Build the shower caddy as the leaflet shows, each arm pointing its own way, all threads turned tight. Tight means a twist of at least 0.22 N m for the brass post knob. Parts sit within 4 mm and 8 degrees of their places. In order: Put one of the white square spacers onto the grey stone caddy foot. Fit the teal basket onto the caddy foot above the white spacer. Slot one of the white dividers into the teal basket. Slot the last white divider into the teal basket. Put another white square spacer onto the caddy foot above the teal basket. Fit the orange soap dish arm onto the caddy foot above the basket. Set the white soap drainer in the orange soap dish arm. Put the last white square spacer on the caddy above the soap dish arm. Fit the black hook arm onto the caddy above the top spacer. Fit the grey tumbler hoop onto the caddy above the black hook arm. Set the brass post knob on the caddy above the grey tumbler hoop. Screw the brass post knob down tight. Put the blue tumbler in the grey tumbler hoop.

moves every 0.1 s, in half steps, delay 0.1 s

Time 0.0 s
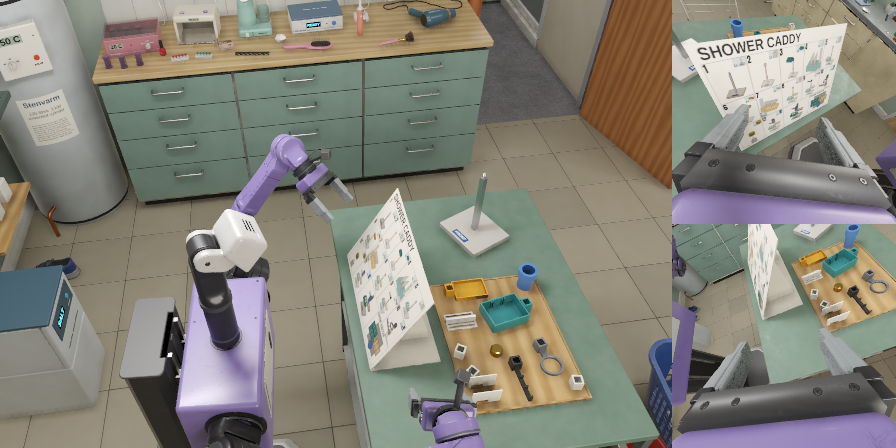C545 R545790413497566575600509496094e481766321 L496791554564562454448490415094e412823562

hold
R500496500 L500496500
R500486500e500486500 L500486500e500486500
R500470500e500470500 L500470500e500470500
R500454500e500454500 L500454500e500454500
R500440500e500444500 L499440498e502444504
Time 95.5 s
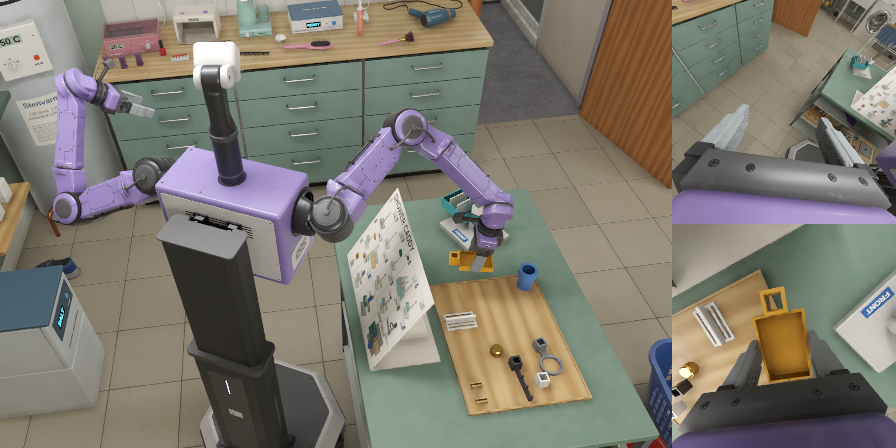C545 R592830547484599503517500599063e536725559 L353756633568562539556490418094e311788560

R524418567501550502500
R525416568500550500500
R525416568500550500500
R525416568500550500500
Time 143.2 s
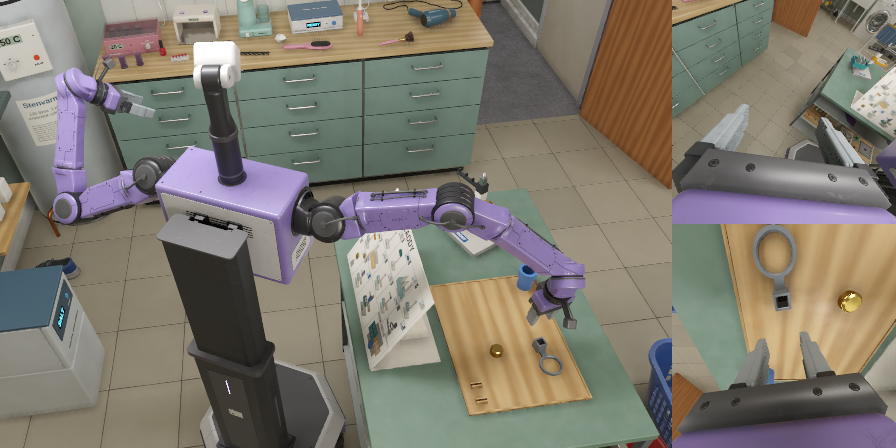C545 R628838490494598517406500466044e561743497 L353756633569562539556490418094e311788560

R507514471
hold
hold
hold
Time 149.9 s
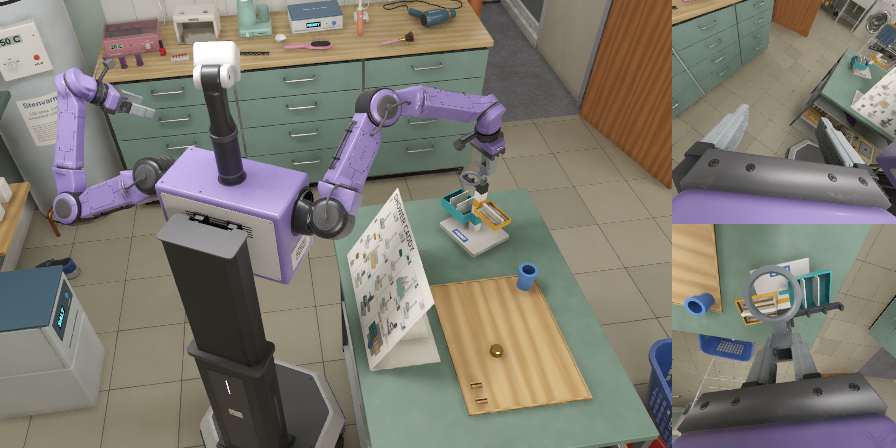C545 R603793596515598508448501586025e521713562 L353756633568562539556490418094e311788560

R501542497
R500536500
R500534500
R501536502
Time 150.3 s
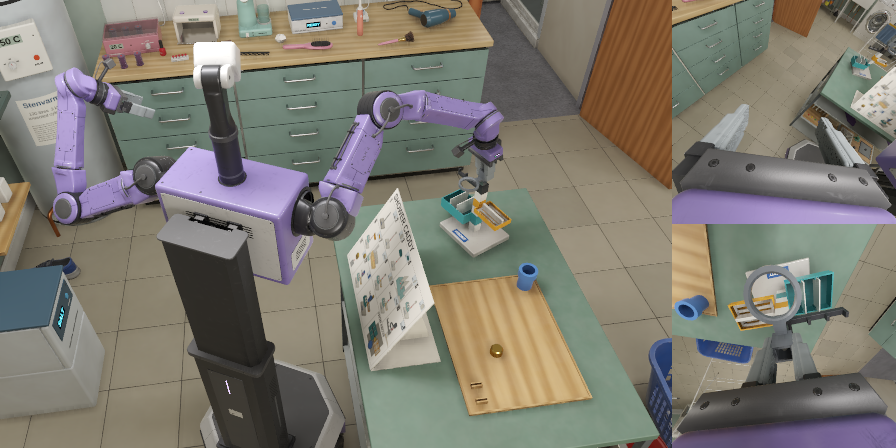C545 R603799596515598509448500586025e522715563 L352756633569562539556490418094e311788560

R503532501
hold
R502510499
hold
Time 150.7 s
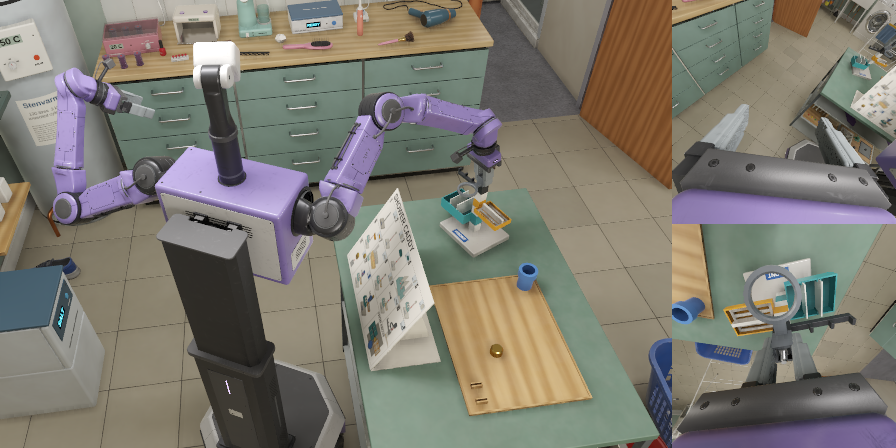C545 R603803596515598509448500585025e523717563 L353756633569562539556490418094e311788560

hold
hold
hold
hold
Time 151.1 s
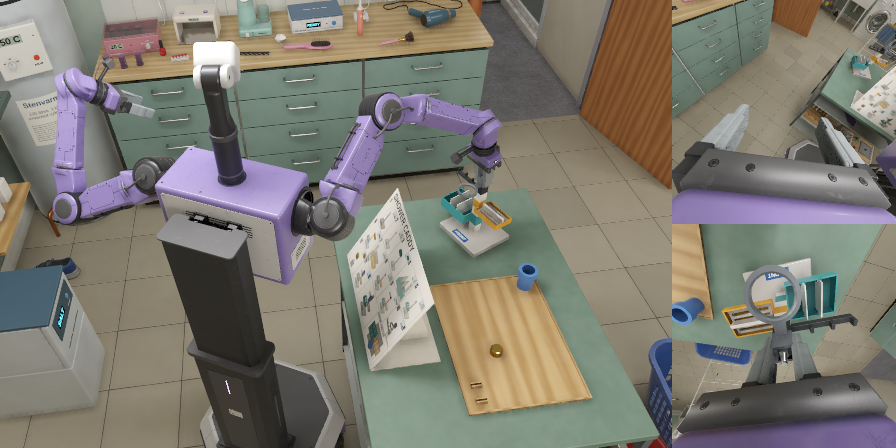C545 R603804596515598509448500586025e523717563 L353756633568562539556490418094e311788560

hold
hold
hold
hold
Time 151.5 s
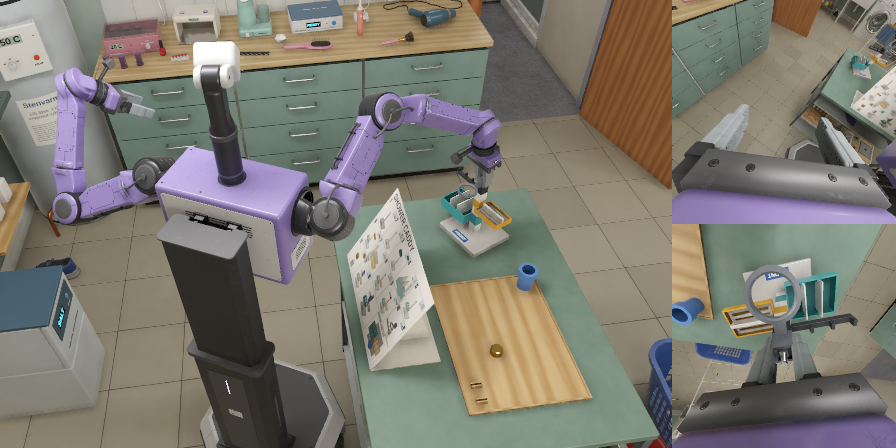C545 R603804596515598509448500586025e523717563 L353756633568562539556490418094e311788560

hold
hold
hold
hold
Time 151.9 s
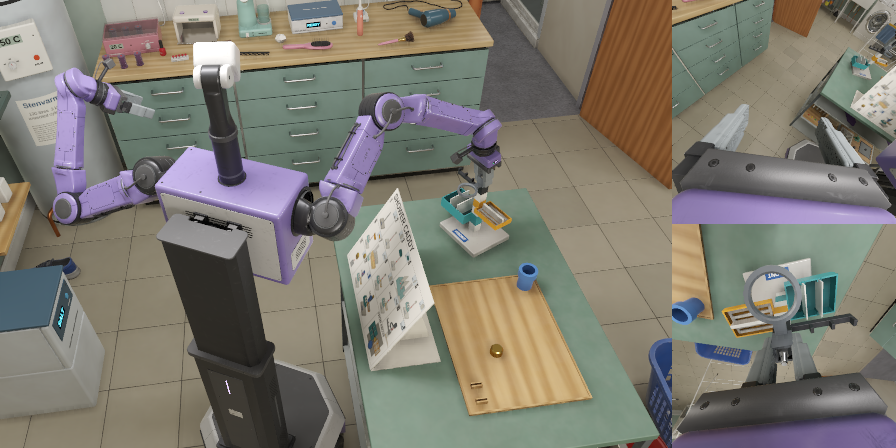C545 R603804596515598509448500586025e523717563 L353756633568562539556490418094e311788560

hold
hold
hold
hold
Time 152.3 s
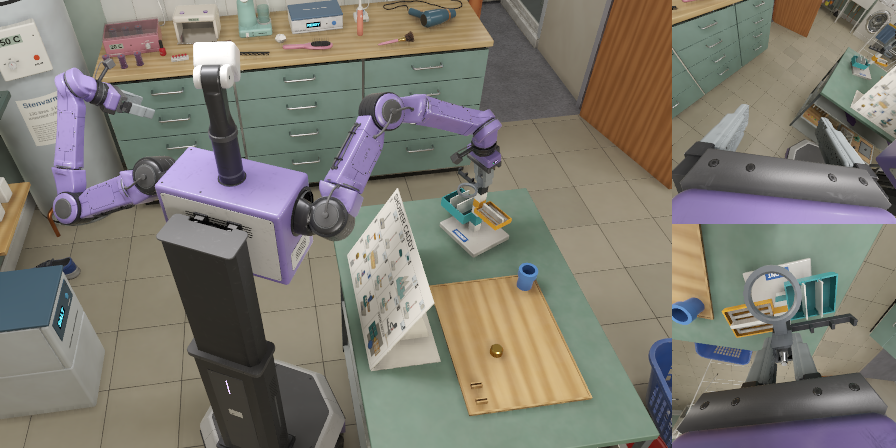C545 R603804596515598509448500586025e523717563 L353756633568562539556490418094e311788560

hold
hold
hold
hold
